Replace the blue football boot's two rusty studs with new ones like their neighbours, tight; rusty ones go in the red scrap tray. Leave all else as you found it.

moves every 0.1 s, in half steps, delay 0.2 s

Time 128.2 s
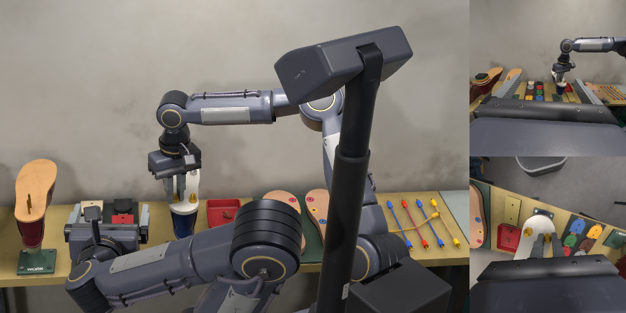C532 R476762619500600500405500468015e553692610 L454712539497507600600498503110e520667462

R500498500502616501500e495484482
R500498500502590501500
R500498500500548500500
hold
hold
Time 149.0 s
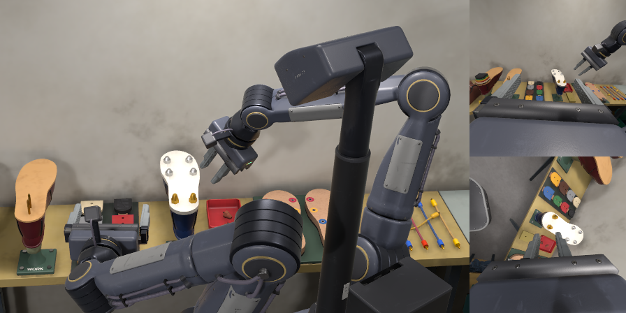C532 R496734605459587529439451562031e595666575 L454712539497507600600498503110e520667462

done
